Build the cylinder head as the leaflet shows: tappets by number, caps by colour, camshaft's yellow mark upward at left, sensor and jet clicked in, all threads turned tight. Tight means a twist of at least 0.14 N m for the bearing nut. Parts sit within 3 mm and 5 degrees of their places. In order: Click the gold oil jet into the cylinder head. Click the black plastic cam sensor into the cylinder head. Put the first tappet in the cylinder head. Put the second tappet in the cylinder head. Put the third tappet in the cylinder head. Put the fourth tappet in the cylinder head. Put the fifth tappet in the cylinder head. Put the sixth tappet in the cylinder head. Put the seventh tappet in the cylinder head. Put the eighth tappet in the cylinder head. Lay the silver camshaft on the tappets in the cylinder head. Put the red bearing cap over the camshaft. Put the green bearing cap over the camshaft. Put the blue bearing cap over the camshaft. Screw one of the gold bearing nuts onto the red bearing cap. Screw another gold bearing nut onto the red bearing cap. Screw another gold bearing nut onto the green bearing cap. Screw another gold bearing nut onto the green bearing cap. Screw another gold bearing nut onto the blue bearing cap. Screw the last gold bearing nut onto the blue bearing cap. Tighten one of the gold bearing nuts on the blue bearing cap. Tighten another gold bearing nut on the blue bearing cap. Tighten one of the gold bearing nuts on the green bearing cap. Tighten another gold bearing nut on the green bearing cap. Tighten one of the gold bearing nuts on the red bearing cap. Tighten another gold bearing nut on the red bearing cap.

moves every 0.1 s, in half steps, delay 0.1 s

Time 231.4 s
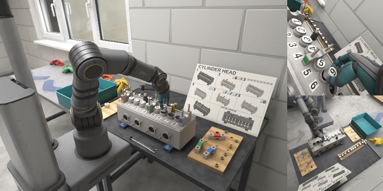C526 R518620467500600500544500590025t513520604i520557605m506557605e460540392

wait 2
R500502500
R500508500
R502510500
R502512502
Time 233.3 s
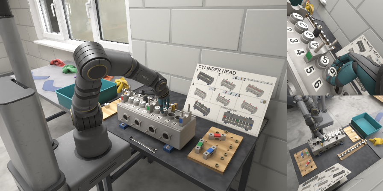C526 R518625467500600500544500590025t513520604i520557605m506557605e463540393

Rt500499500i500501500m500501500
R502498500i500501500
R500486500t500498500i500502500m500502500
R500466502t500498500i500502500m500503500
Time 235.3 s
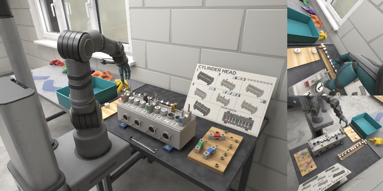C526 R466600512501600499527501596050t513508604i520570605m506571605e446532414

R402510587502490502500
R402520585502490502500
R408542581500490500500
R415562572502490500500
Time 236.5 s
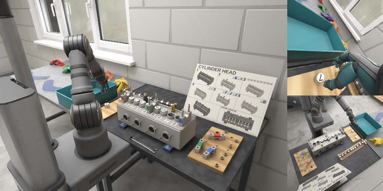C526 R433640541500600500510500599050t513508604i520570605m506571605e433544454

R502524500
R502514500
hold
hold
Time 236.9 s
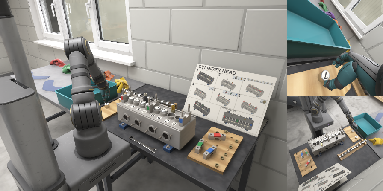C526 R433645541500600500510500599050t513508604i521570605m506571605e432545456

hold
hold
hold
R502498498
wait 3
R504512498t500506500i499495500m500495500
R504524498
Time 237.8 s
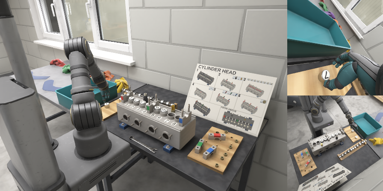C526 R433645540500600500510500599048t513509604i520569605m506570605e432545456

R504536498i500495500m500495500
R502536500t500504500i500495500m500495500
R502530500t500504500i500495500m500495500
R502522500i500495500m500495500
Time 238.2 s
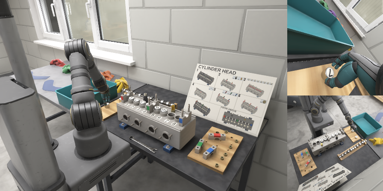C526 R433651540500600500511500599035t513515604i520562605m506563605e431548459

Rt499504500i500495500m500495500
R502504500500498500500t499504500i500495500m500495500
Rt500504500i500495500m500495500
Rt500499500i500500499m500494500
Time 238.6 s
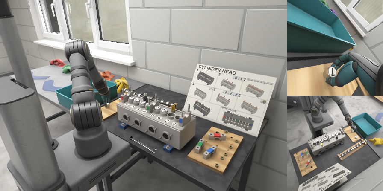C526 R433653540500600500510500600028t512517605i520558606m506558606e431549460

Rt501505499i500498499m500498499
Rt501512498i499495499m500497498
Rt501514497i499494499m499497498
R502496498m499496498
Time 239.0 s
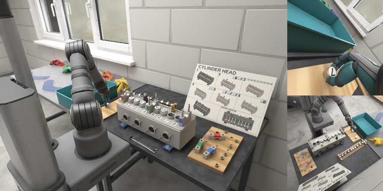C526 R433653540500600500510500600027t513518605i520558605m506557605e431549460

R502484498i499493498m500494498
R502466500500502500500
R502434500500504500500
R502406500500506500500
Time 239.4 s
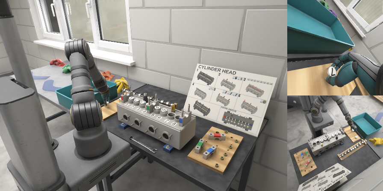C526 R433648540501600500511500599026t513519604i520557605m506556605e431546457

R500384498500510502500t501514497i499492498
R502374498500514502500t501515496m499494498
R502370498500520500500t501517496i499491498m499493498
R508370495500522500500
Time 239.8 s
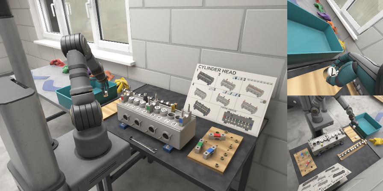C526 R433626540500600500519500598025t512519604i520557605m505556605e433539446

R521376484500522500500
R540386469500522500500
R562412447500522500500
R581442430498522500500
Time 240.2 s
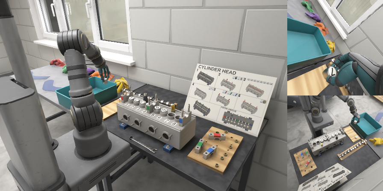C526 R439605535500600501532499595025t512519604i520557605m505556605e437534435

R594472419498522500500
R600490416498522500500
R600498416500522498500
R600500414500522498500e549500424
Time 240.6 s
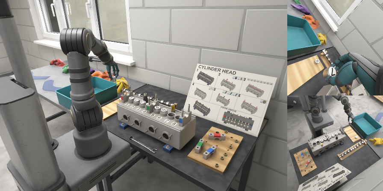C526 R454602522499600500544500590025t512519604i520557605m505556605e443532424

R600500414500522500500e547506424
R600500414498522500500e541510427
R600500414498524500500
R600498416498524500500
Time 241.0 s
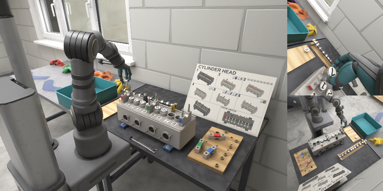C526 R474602505500600500557500582025t512519604i520557605m505556605e453533407

R600500416500524500500
R600500416500522500500
R600500414498522498500e506520443
R598498415498522500500
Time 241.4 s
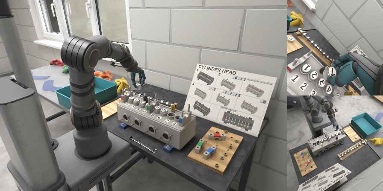C526 R490602491500600501567500574025t512519604i520557605m505556605e454536398

R598500417498522500500
R600500416500522500500
R600500416500522498500e496512472
R598506417500520498500e500510478
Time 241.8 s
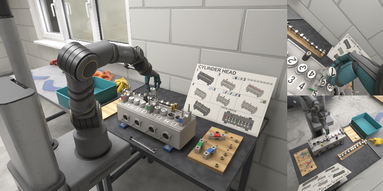C526 R508602476499600500577500564025t512519604i520557605m505556605e454539390

R591528423498516498500e507506489
R581552432498512500500
R557570454
R534572471
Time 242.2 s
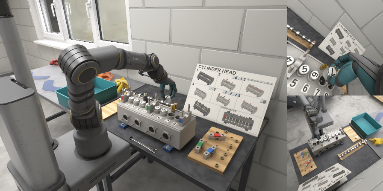C526 R525610461499600500583501556025t512519604i520557605m505556605e456540388

R513558489i498490497m501493497
R506540498
R502524502
R502514502t501511498i499493499m500496499
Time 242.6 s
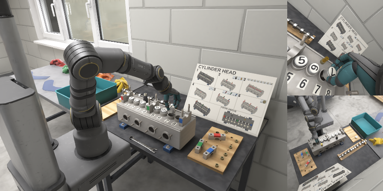C526 R527618460499600500583501556025t512519604i520557605m506556605e457539391

hold
R500504500
hold
hold
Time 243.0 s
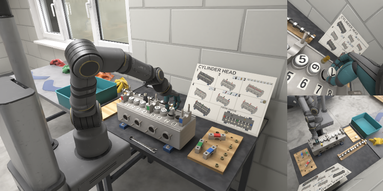C526 R527620460500600500583500556026t512519605i520557606m506556605e457538393

hold
hold
hold
R500500502
R500500504
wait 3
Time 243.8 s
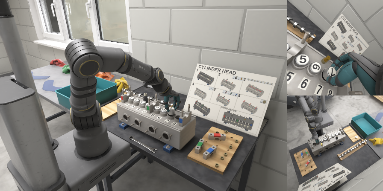C526 R526620460500600500583500556026t512519605i520557606m506556605e457538394

hold
R502502500
R504506500
R504508500
R504510500t502512498i499492498
R502510502
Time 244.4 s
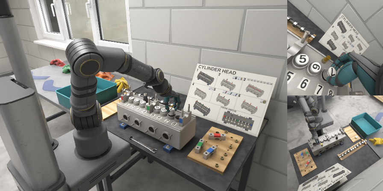C526 R527621460500600500583500556026t512519605i520557606m506556605e457538394

R500512502
R500512502t502513497
R500514502t502515496i498492497m500495498
R502512502t502517495i498491497m500494498
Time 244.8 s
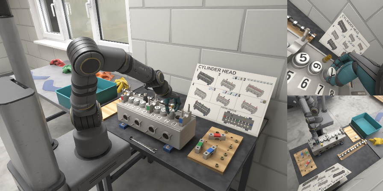C526 R527623460500600500583500556026t512519605i520557606m506556605e458537397

R502510500t502518495
hold
hold
R500500502
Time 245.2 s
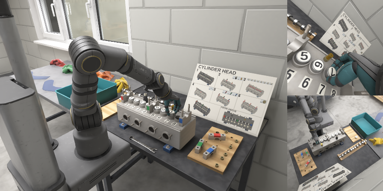C526 R527625460500600500583501556025t512519604i520557605m506556605e458537398

hold
hold
Rt501509498i499495499m500497499
Rt501500500i500499500m500499500
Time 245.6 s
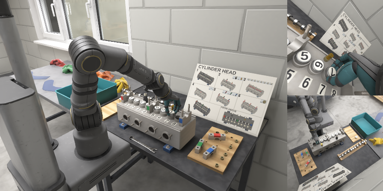C526 R527625460500600500583500556025t512519604i520557605m506556605e458537398

Rt500499500i500501500m500501500
R502498502t500499500i500502500m500502500
R500486500t500499500i500502500m500503500
R500468502t500498500i500503500m500503500e494510470
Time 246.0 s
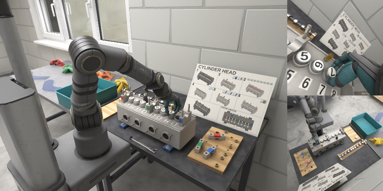C526 R527624460500600500583501556030t512516605i520559605m506558605e458537397

R496438506t500492500i500508500m500510500e489516455
R489416517t500491500i500510500m500511500e487516453
R473408538500498500500t500494500e486508471
R454420562500496500500e490500495
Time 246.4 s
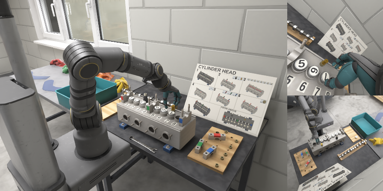C526 R525611463500600500583500556048t512509605i520568605m506569605e456539390

R438446585500492500500i500502500e495490520
R429470597500490500500e499484538
R425490602500488500500
R425498604500488500500
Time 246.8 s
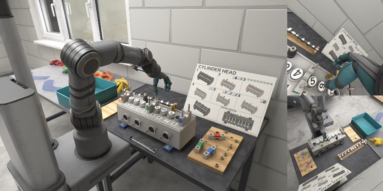C526 R513603479500600499579500561050t512508605i520570605m506570605e455537396

R425500604500488502500
R423500604502490502500
R423500602502490500500
R423500602502488500500
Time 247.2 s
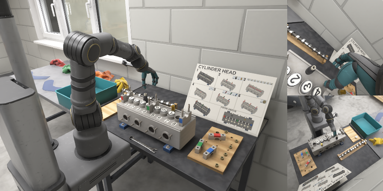C526 R499603498500600500575500566050t512508605i520570605m506570605e452533409

R425500602500488500500
R425500604500488500500
R425500602500488500500
R425500602502488500500
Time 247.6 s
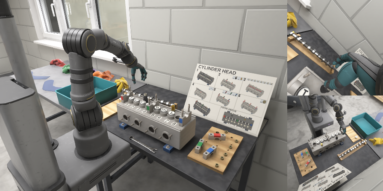C526 R485603517500600499570500571050t512508605i520570605m506570605e445532425

R425500602502488502500e446518584
R425502602502488502500
R425508602502488500500
R427520600500488500500
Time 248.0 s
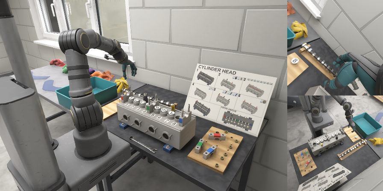C526 R472604533500600500565500576050t512508605i520570605m506570605e437535437

R433540593500488500500
R438560587502490500500
R449582572502492500500
R458598557
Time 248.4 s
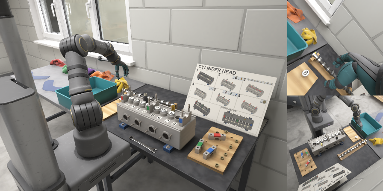C526 R458614552501600499560500580050t512508605i520570605m506570605e429545455

R475612538
R484618523
R495608508
R500590502
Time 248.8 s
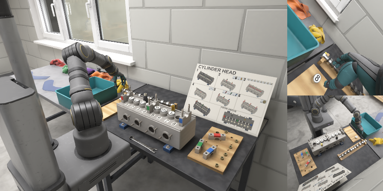C526 R454632557501600499559500581050t512508605i520570605m506570605e427553463

R502562498
R502540500
R502520500
R502510500
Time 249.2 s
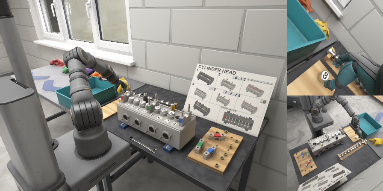C526 R454644557500600500559500581050t512508605i520570605m506570605e425559468

R502504498
hold
hold
R502498500
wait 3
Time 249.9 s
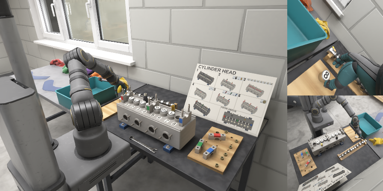C526 R454644557500600500559500581050t512508605i520570605m506570605e425559468

hold
R502498498
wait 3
R504512498t501503500i500498500m500497500
R504526498t501505500i500495500m500495500
R504538498m500495500
R502538500t500505500i500495500m500495500
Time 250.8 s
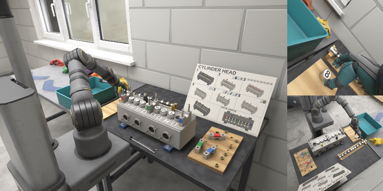C526 R454648557500600500559500581042t513512605i520566606m506566605e424561469

R502530500t500504500i500495500m500495500
R502520500t500504500i500495500m500495500
R502510498500498502500t500504500i500494500m500495500
Rt500504500i500494500m500495500
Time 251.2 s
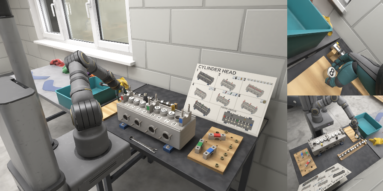C526 R455653557500600500559500581033t513516605i520561606m506561605e424563470

Rt500505500i500494500m500494500
Rt499500500i500499500m500494500
Rt500504499i500497499m500498499
Rt501511498i499495499m499497498
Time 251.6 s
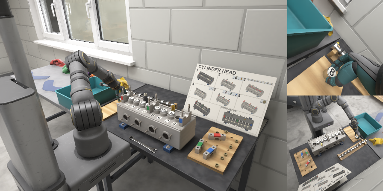C526 R454653557500600500558500581028t513516605i520558606m506556606e425563470

Rt501515497i499494499m499496498
R502496500t501513497
R502482500t501513497i499492498m500495498
R502464500m500494498
